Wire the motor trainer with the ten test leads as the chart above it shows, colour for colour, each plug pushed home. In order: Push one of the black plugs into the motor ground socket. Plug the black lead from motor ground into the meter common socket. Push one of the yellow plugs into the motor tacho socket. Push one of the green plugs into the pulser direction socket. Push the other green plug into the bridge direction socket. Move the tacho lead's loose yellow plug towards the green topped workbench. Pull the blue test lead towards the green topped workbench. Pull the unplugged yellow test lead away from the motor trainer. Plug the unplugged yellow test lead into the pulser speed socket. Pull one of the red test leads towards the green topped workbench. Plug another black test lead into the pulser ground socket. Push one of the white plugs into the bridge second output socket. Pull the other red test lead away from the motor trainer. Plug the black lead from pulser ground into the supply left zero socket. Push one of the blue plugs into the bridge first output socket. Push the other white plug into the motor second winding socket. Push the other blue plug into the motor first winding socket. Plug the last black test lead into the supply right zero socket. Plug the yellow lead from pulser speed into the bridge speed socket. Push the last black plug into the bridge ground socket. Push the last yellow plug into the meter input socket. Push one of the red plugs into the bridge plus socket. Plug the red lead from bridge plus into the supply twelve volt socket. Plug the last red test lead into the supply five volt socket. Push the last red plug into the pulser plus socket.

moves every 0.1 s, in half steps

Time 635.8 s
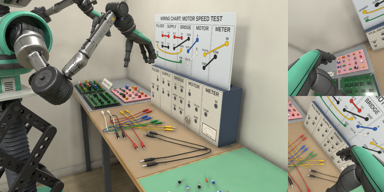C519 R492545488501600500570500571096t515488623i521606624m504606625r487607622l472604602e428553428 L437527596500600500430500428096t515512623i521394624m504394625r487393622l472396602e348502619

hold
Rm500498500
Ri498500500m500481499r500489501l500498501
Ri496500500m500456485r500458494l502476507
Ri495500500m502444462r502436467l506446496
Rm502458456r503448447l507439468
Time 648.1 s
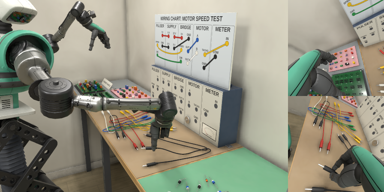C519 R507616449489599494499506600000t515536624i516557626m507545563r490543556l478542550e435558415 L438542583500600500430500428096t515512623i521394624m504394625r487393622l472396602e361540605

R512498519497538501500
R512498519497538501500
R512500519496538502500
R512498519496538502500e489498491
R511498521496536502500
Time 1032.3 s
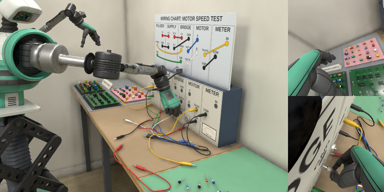C519 R536615523515589543540534415000t515536624i516558625m506545563r490543556l478542551e466544461 L417542620500600500430500428096t515512623i521394624m504394625r487393622l472396602e328532628

R502498501
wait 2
Rt502506498i501494498
R502500504t502504499i501496499m500500501r500499501l501500501
Rt501503499i500497499m500500503r500499502l501499502
R505502503t501502500m500499504r500499503l501499503
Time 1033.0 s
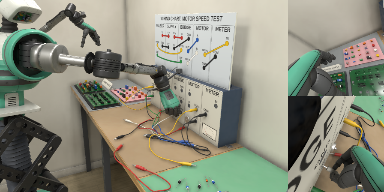C519 R536615523515589543540534415000t515536624i516558625m506544563r490542557l478541551e466544461 L417542620500600500430500428096t515512623i521394624m504394625r487393622l472396602e328532628

R507500504i500498500m500499504r500499503l500499503
Rm500500504r500499503l500499503
Rm500500503r500499503
Rt501502499i500498499m500500503l501500502
Rr500500502
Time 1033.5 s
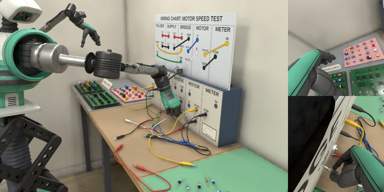C519 R537615523515589543540534415001t514535624i516559626m506544569r490541561l478540555e466544462 L417542621500600500430500428096t515512623i521394624m504394625r487393622l472396602e328532628

hold
R502502501t501501500m500500501l500500501
R502500501499502502500t502506499i501493498
R500496500499502506500t503515495i503485494m500500499r500500499
R500492500498502508500t504525490i505476490m500500497r500500497l500500498
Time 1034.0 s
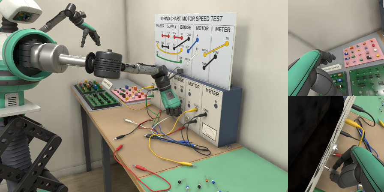C519 R537615523514590542538534414000t515536624i516558625m506543570r490541562l479540557e467544463 L417542621500600500430500428096t515512623i521394624m504394625r487393622l472396602e328532628

R503492499498504508500t504527488i505474487
R503492499496504507500m500500497r500500497l501501498
R504492500496504507500i505475488m500500497r500501497l501501498
R508494502m500500497l500501498
R510496503m500500497r500501498l500500498
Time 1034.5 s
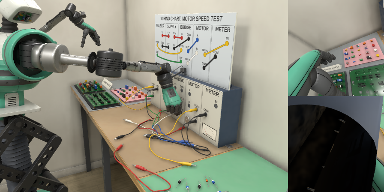C519 R537614523510591540534534412000t514537624i516557625m506544566r490542558l479541554e467544466 L417542621500600500430500428096t515512623i521394624m504394625r487393622l472396602e328532628

R511498504500500500500
R510498506t506525489i505474487m500501498r499501498l500501498
R510500506
R506502506
R502504504
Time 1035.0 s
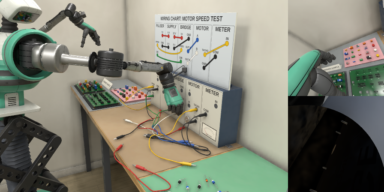C519 R539614523509592539533534412000t513538624i516557625m506545563r490543556l478542551e467544468 L417542620500600500430500428096t515512623i521394624m504394625r487393622l472396602e328532628

hold
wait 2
R501504503t504516494i503484493
R499504502500498500500t501503499i501497499
R492504498501494498500t500499500i500501500
R485504494501488498500t499498500i499501500
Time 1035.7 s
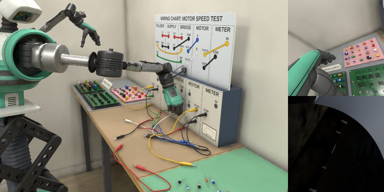C519 R538614524509591540535534413001t514536624i517559625m506545563r490543556l478542551e467544467 L417542621500600500430500428096t515512623i521394624m504394625r487393622l472396602e328532628

R478504489501486498500t499499500
R478500489502486497500
R480498490502488497500
R486498492501492498500
R493498496500496500500
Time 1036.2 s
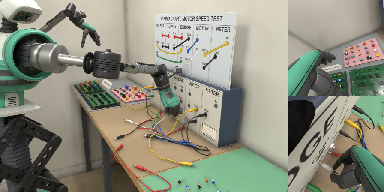C519 R533614521507591541545534417002t514535624i516560625m506545563r490543556l478542551e466543459 L417542621500600500430500428096t515512623i521394624m504394625r487393622l472396602e328532628

R498500499500498500500t501498500m500500502r500499502l500499501
Rm500499507r500498506l501498505
Ri499501500m500500505r500499505l500499503
Rt501502500i500499500m500499509r500499508l501498507
Rt501504500i500497500
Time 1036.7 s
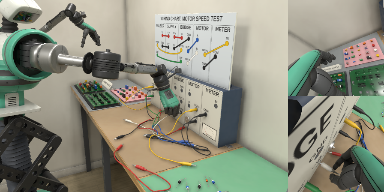C519 R533614521507591541546534418003t514534624i516560625m507544569r490541562l478540555e466543459 L417542621500600500430500428096t515512623i521394624m504394625r487393622l472396602e328532628

hold
Rt500503500i500496500
Rt500503500i500496500
Rt500500501i500501500
Rt501508497i501492497m500500499r500500499l500500499
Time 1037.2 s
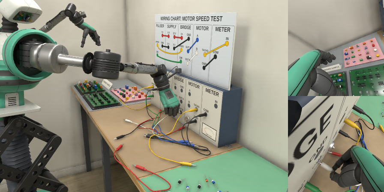C519 R533614521507591541546534418000t515537625i516557626m507543574r490541566l479539559e466543459 L417542621500600500430500428096t515512623i521394624m504394625r487393622l472396602e328532628

Rt502517493i503483492m500500497r500500497l501500497
Rt503525489i505475489
R501498498i505476489m500500497r500500497
R503498499m500500497r500500497l501501497
R505498503t503525489i505476488m500500497
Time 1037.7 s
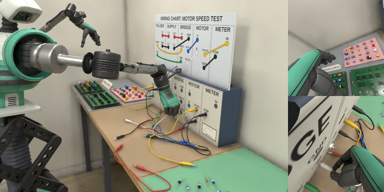C519 R533614521507591541546534418000t515539624i516555625m507543570r490541562l479539556e466543458 L417542621500600500430500428096t515512623i521394624m504394625r487393622l472396602e328532628

R508496507t503526488i505474487m500500497r500500497
R511496509m500500497r500501497l500500498
R514494511m500500497l500500498
R515494514m500500497r500501497
R519494516m500500497l500501499
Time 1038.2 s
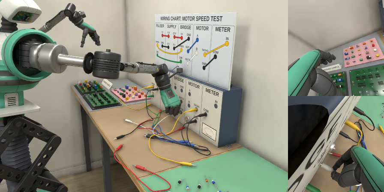C519 R534614521506591541545534417000t513540623i516555625m507544566r490541558l479540553e466544461 L417542620500600500430500428096t515512623i521394624m504394625r487393622l472396602e328532628

R518494517
R518496517
R513498513m500501499r500501499l500501499
hold
hold
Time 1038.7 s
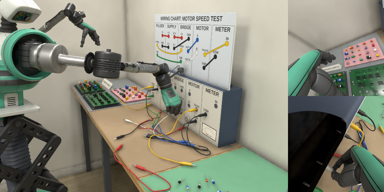C519 R535614522506591540545534417000t513540623i516556625m507545563r490542556l478541551e466544462 L417542620500600500430501428096t515512623i521394624m504394625r487393622l472396602e328532628

hold
R505496508t505523490i505475488
R499498502t504512495i503486494m500500502r500498502l500499501
R497498498t502498500i500499499m500499507r500498507l501498505
R493498496t501493501i499504500r500498509l501498508
R490494494t501493501i499505500
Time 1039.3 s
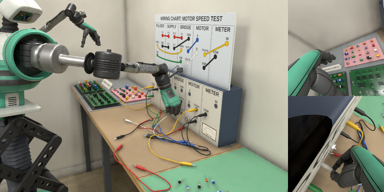C519 R535614522507591541545534418000t514538623i516557625m507544567r490540560l479540554e466543460 L418542621500600500430500428096t515512623i521394624m504394625r487393622l472396602e328532628

R487488490m499500502r500501503
R488480486t501498500m499500502r500500501
R484476484i500500501m500500502r500500501l500500501
R466478494t500501500i500499500m500500502
R447482508496500500500i500499500m500500502e493486480
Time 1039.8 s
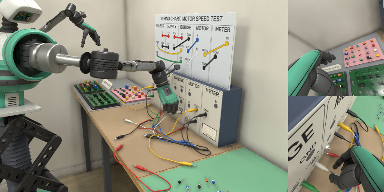C519 R530609519507591542546534418004t515533624i516561626m506544572r490540566l479539560e464542454 L417542621500600500430500428096t515512623i521394624m504394625r487393622l472396602e328532628

R427486517484498500500m500500502
R414490519473496498500
R406504514467496497500
R404518508464496497500
R410528502467496497500
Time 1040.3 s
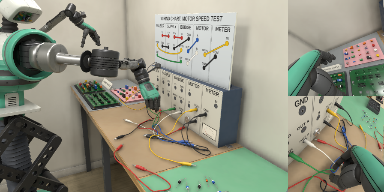C519 R509609522508597521548515414003t515533624i516560626m506544574r490540566l479539560e465541456 L417542621500600500430500428096t515512623i521394624m504394625r487393622l472396602e328532628

R421530500472498497500
R434528498480498498500
R445524498488500500500
R467514497
hold
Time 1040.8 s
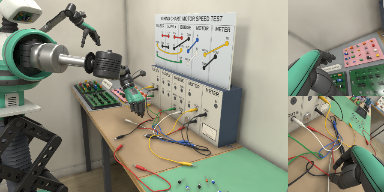C519 R494615521510599506549501413003t515534624i516560626m506544574r490540566l479539560e466544461 L417542621500600500430500428096t515512623i521394624m504394625r487393622l472396602e328532628

hold
hold
R518510509500502500500e504496516
R535520516500504500500
R542532520
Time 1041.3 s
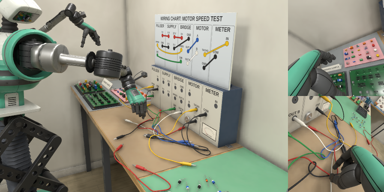C519 R495617522510599506548501412003t515534624i516560626m506544574r490540566l479539560e467544464 L417542620500600500430500428096t515512623i521394624m504394625r487393622l472396602e328532628

R536538517500504500500
R522538511
R508532502
R500520500
hold
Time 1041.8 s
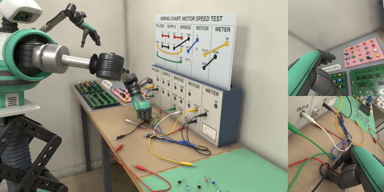C519 R502626525510599506546500411003t515534624i516560626m506544574r490540566l479539560e467547469 L417542621500600500430500428096t515512623i521394624m504394625r487393622l472396602e328532628

hold
hold
Rt500502500i500497500
Rt500504500i501495500
Rt500504500i501495500
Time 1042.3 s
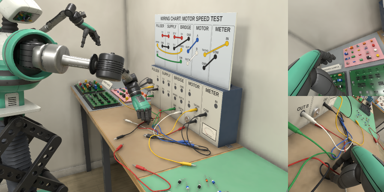C519 R502626525510599506546500411001t515535624i516558626m506544574r490540566l479539560e467547469 L417542621500600500430500428096t515512623i521394624m504394625r487393622l472396602e328532628

Rt500504500i501494500
Rt499504500i500495500
Rt499504500i500494499
Rt500504500i501494498
Rt500505500
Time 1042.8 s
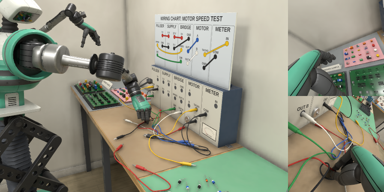C519 R502626525510599506546501411000t515540625i516552626m506544574r490540566l479539560e467547469 L417542621500600500430500428096t515512623i521394624m504394625r487393622l472396602e328532628

Rt500506500
Rt500506499
Rt500506499
hold
hold
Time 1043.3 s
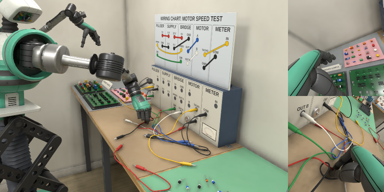C519 R502626525510599506546501411000t515542626i517552626m506544574r490540566l479539560e467547469 L417542621500600500430500428096t515512623i521394624m504394625r487393622l472396602e328532628

R484492492500494500500t501507498
R469484486500488500500t502514495i502488496m500500498r500500498l500500498
R457480482498484499500t502521492i503481492m500500497r500500497
R455482482498484499500t503524490i504477490m500500497l501500497
R454486484499482502500m500500497r500500497
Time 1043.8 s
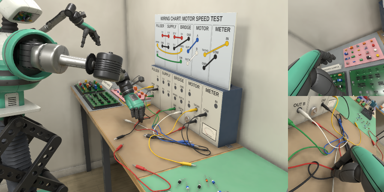C519 R493622521510599506556500417000t514543625i517552626m506544571r490540563l479539557e466546463 L417542621500600500430500428096t515512623i521394624m504394625r487393622l472396602e328532628

R453490486499480502500m500500497r500500497l501501497
R450492486500478500500m500500497
R450494486500478500500m500500497r500500497l500500498
R450494486500478500500m500500497r500500497l500500498e493490473
R451494489499476502500m500500497l500500498
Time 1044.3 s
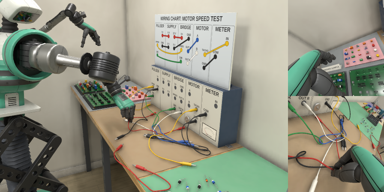C519 R480621518508599508571500430000t514543625i516552626m506544566r491540559l479540554e464545455 L417542621500600500430500428096t515512623i521394624m504394625r487393622l472396602e328532628

R450492494499474502500m500500497r500501497l500501498
R449494495500472500500l500501498
R448494494500472500500m500501498
R449494495500472500500r499501499l500501499
R453492497500472500500
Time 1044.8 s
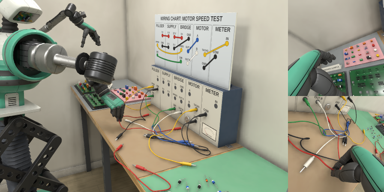C519 R467619517506599509586499449000t514543625i516552626m506545563r490541557l479541551e462544449 L417542621500600500430500428096t515512623i521394624m504394625r487393622l472396602e328532628

R457494498498474499500r499502499
R472496497499484502500
R489498498499494502500
hold
R499500502
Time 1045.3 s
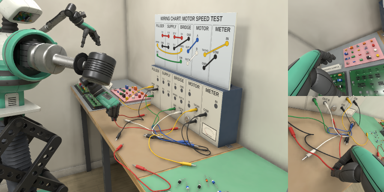C519 R463618517505599509591499458000t514543625i516552626m506545563r490543556l478542551e461544447 L417542621500600500430500428096t515512623i521394624m504394625r487393622l472396602e328532628

hold
hold
hold
hold
hold
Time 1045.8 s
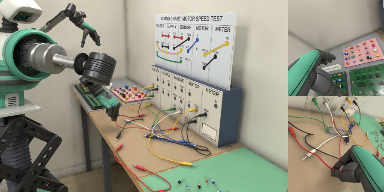C519 R462619517505599509591499458000t514543625i516552626m506545563r490543556l478542551e461544448 L417542621500600500430500428096t515512623i521394624m504394625r487393622l472396602e328532628

R490496513500488500500
R477494526500478500500
R470492535500470500500
R468490539502470501500
R469490540502470501500e511496525
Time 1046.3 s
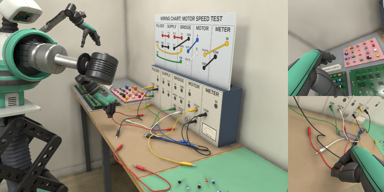C519 R456617525503599510597500477000t514543625i516552626m506545563r490543556l478542551e463545451 L417542621500600500430500428096t515512623i521394624m504394625r487393622l472396602e328532628

R471492541500470500500
R474490543500472500500
R474488543500474500500
R475488541500474500500
R474488540500474500500
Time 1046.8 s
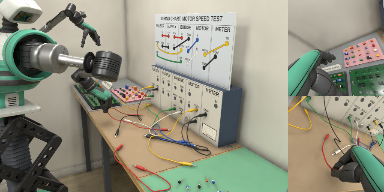C519 R450615535500600510600499502000t514543625i516552626m506545563r490543556l478542551e466545459 L417542621500600500430500428096t515512623i521394624m504394625r487393622l472396602e328532628

R474486540500474500500
R475486541500474500500
R476488540500476500500e507492532
R480490534500478500500e505492526
R487494522e503494518
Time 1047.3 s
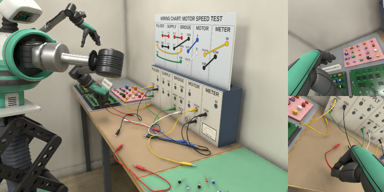C519 R444612545499600509597499523000t514543625i516552626m506545563r490543556l478542551e467544467 L417542621500600500430500428096t515512623i521394624m504394625r487393622l472396602e328532628

hold
hold
hold
hold
hold
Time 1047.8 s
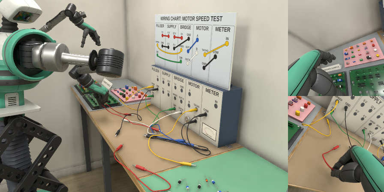C519 R444612545498600509597499523000t514543625i516552626m506545563r490543556l478542551e467543468 L417542621500600500430500428096t515512623i521394624m504394625r487393622l472396602e328532628

hold
hold
hold
hold
hold
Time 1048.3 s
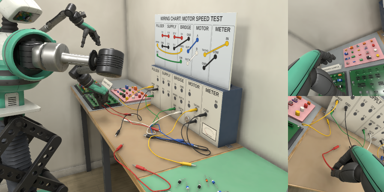C519 R444612545498600510597499523000t514543625i516552626m506545563r490543556l478542551e467543468 L417542621500600500430500428096t515512623i521394624m504394625r487393622l472396602e328532628

hold
hold
R492496514500496500500
R485492529500492500500
R480490537502490501500
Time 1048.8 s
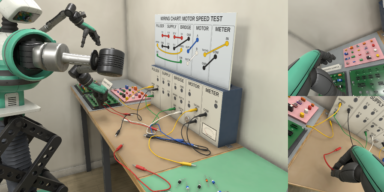C519 R442611549498600509597500526000t514543625i516552626m506545563r490543556l478542551e468543471 L417542620500600500430500428096t515512623i521394624m504394625r487393622l472396602e328532628

R480488537502492501500
R480488534502492501500
R480488534502490501500
R481486535500490500500e501492538
R482484534500492500500e500490539
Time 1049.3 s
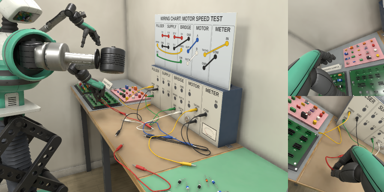C519 R437608558497599510594500533000t514543625i516552626m506545563r490543556l478542551e468543480 L417542620500600500430500428096t515512623i521394624m504394625r487393622l472396602e328532628

R481482533500492500500e498490538
R481482533500492500500
R481480533501492498500
R480482530500494500500
R482480531502494501500
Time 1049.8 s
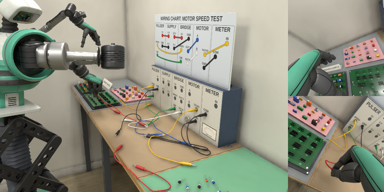C519 R432603566496599510592500539000t514543625i516552626m506545563r490543556l478542551e467541490 L417542621500600500430500428096t515512623i521394624m504394625r487393622l472396602e328532628

R483482529502492501500
R489488519
hold
hold
hold
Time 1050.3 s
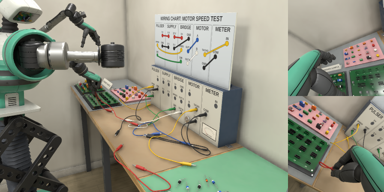C519 R430601570496599510591500542000t514543625i516552626m506545563r490543556l478542551e467541493 L417542621500600500430500428096t515512623i521394624m504394625r487393622l472396602e328532628

hold
R508482495500510500500
R512464491498520499500
R517450487498528499500e499478506
R519448488500530500500e500474504
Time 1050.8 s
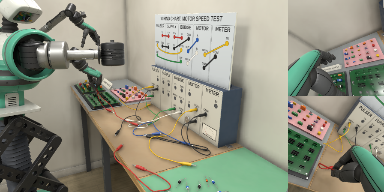C519 R432595568497599510595500531000t514543625i516552626m506545563r490543556l478542551e467539493 L417542621500600500430500428096t515512623i521394624m504394625r487393622l472396602e328532628

R521446489500530500500e501472503
R520446486500530500500e498466503
R521446485498530499500e496452502
R520446482500530500500e495446497
R521452477500530500500e496452491
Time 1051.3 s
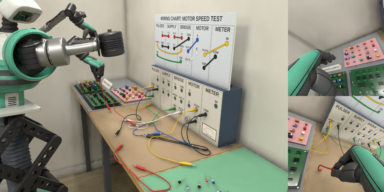C519 R438580564500599512600500502000t514543625i516552626m506545563r490543556l478542551e466528493 L417542621500600500430500428096t515512623i521394624m504394625r487393622l472396602e328532628

R523454474500530500500e494450487
R525454470498528499500e494452483
R525454470498528499500e494450475
R523454469499530502500e491454476
R523456469499530502500e489456475
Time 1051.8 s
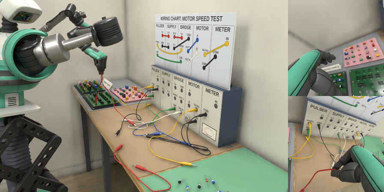C519 R443570557502599511598501479000t514543625i516552626m506545563r490543556l478542551e465516488 L417543621500600500430500428096t515512623i521394624m504394625r487393622l472396602e328532628

R525454470500530500500e488456474
R525456470500528500500e486456473
R521458473500526500500e487462476
R517464475500522500500e486468480
R511480486500514500500e490480489
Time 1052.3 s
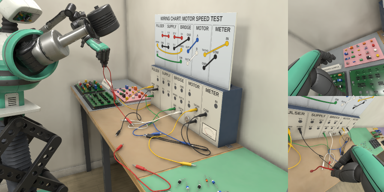C519 R449559549504599511590502456000t514543625i516552626m506545563r490543556l478542551e462506481 L417542620500600500430500428096t515512623i521394624m504394625r487393622l472396602e328532628

R505492496
hold
R500500500498500499500
hold
hold
